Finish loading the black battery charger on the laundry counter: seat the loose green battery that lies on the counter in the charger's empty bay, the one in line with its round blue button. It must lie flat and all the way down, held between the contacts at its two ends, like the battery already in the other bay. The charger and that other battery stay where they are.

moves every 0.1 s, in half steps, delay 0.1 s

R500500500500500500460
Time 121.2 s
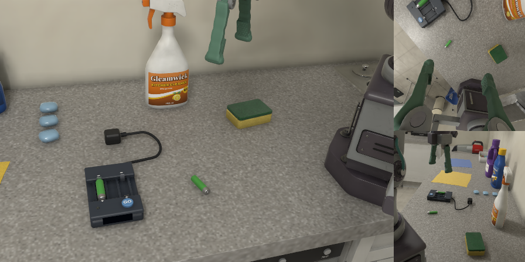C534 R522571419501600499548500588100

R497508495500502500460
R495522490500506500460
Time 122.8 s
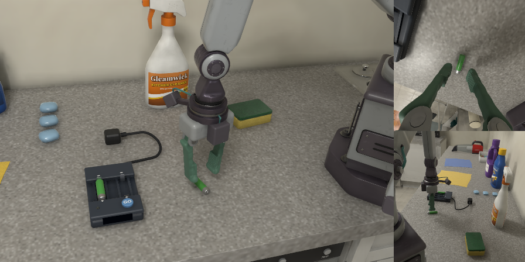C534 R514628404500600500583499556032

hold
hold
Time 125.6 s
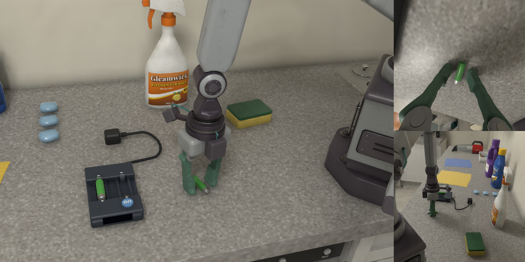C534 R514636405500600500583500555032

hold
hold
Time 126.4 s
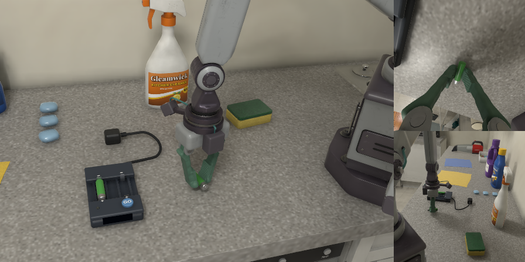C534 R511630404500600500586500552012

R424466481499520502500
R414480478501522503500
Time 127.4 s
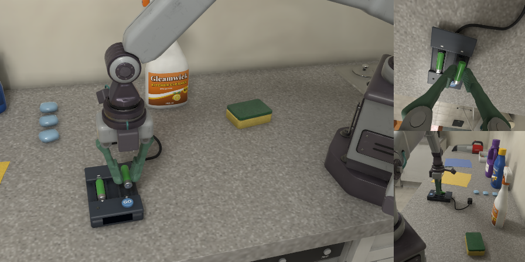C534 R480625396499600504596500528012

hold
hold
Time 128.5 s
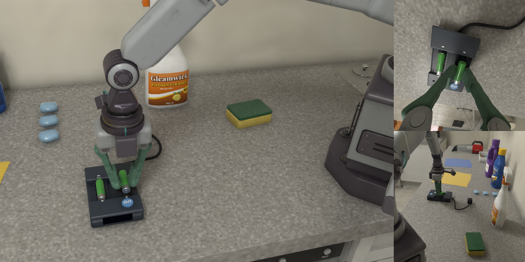C534 R480628395499600504596500528012

hold
R499502504
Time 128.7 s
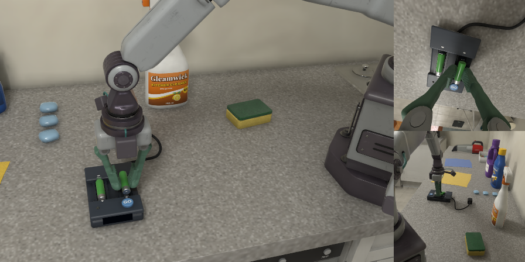C534 R480628396499600504596500528012

R498500506
R498500506
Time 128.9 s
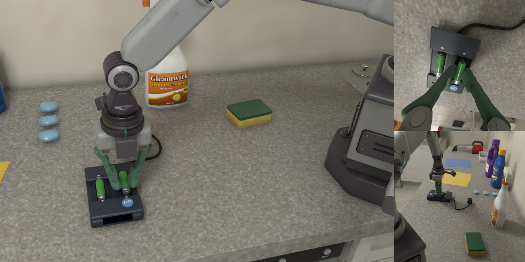C534 R480628396498600504596500528012

R499502502
R499504502
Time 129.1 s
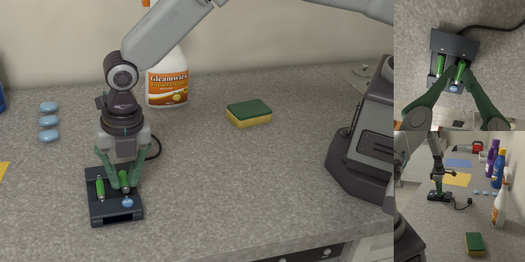C534 R479628397498600504596500528012

R499506502498498499500
R500508500
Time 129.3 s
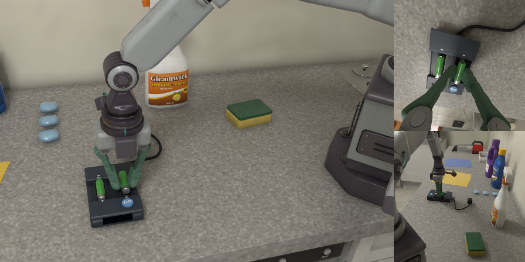C534 R479629397498600503596500528012

R500508500496500499500
R501506498494500498500
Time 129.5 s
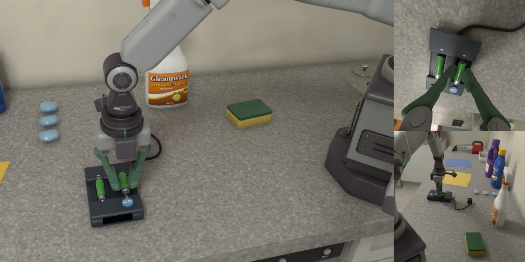C534 R479630396499600502596501529012

hold
hold
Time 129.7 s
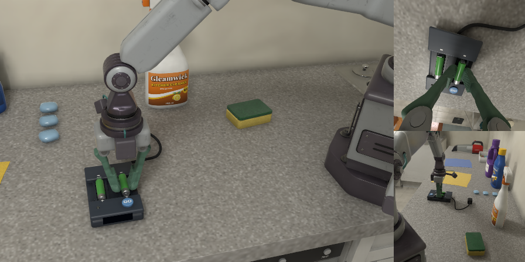C534 R479630396500600500596500529012

hold
R499500502500500500510
R499500502500500500509
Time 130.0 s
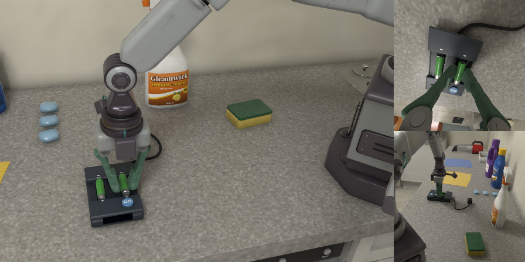C534 R479630396499600500596500529012

hold
hold
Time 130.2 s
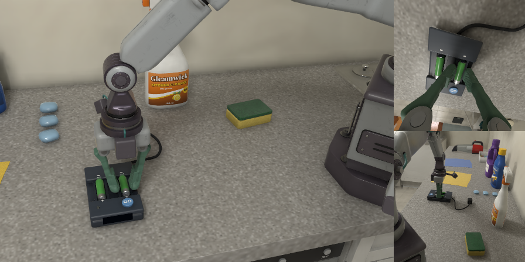C534 R479630397499600500596500529021

R501498498
R501490498
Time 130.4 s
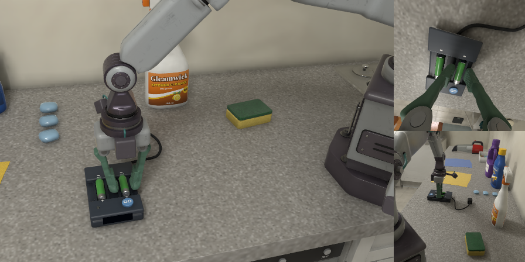C534 R479630396499600500596500529021

R499486497
R500488500
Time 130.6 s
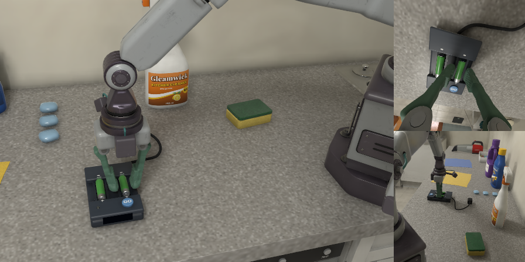C534 R479629396499600500596501529021

hold
R500498500
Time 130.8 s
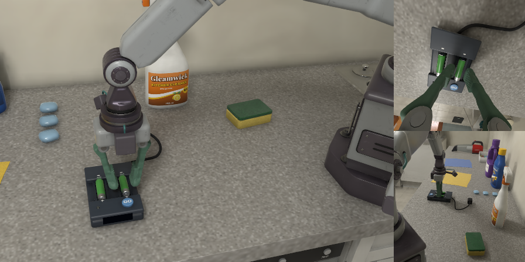C534 R479628396500600500596500529021

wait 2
R500500500500500500479
hold
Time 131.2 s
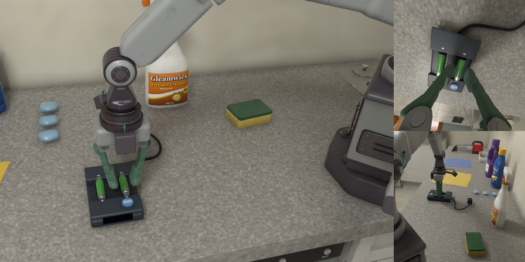C534 R479628396500600500596500529021

hold
hold
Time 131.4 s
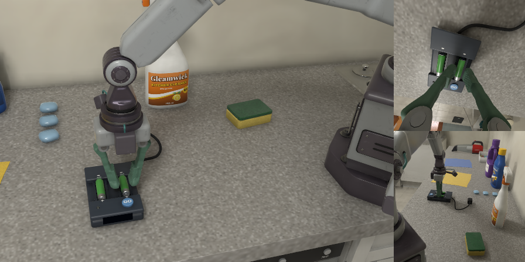C534 R479628396500600500596500529001

hold
hold
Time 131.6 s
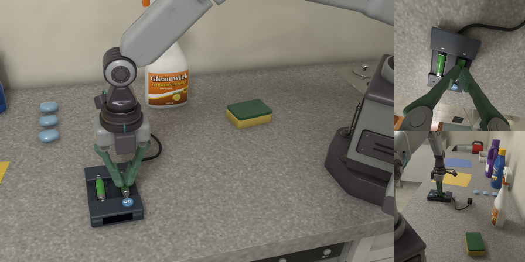C534 R479628396500600500596500529000

hold
R498504499
R498508499
R500508500
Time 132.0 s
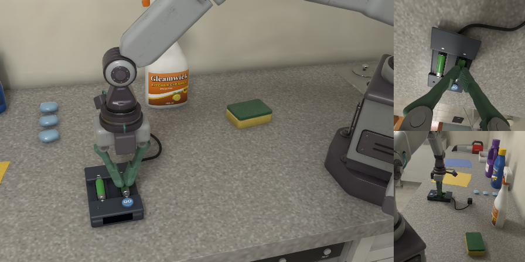C534 R479628396499600500596500529000

R500508500
R500506500
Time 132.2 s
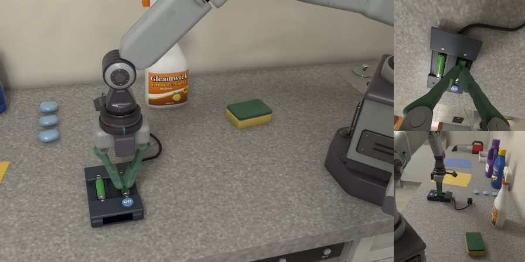C534 R479629396500600500596500529000

R500500500
hold
